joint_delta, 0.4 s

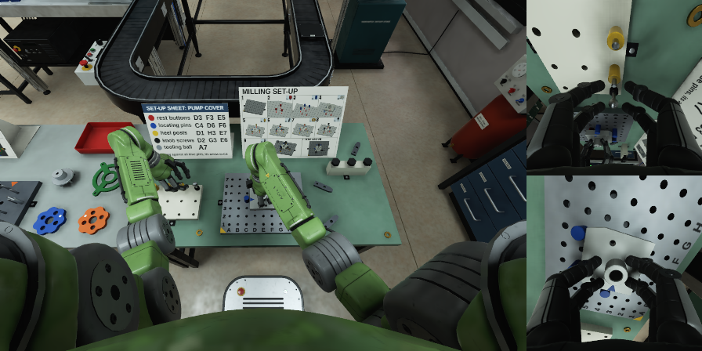R joints -29 -14 60 52 139 121 -32, 444 6 69, 0 0 -100, -94 -33 0, 33, tips 19 -25 147, 18 24 146, -18 24 146, -18 -24 146. L joints 25 2 45 51 148 135 -71, 497 311 79, -1 -34 -94, 100 1 -1, 27, tips 18 21 146, 18 -21 146, -18 -21 146, -18 20 146. Torso joints 834. Base. Head 0 60. Camera 103 3 814, 50 0 -87, 0 -100 0

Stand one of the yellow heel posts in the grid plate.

R500489538500473545473501t499499500i500501500m500502500r500498500 L502513453502544436528504t500502501i500498501m500497501r500503501 B500500500 E500500
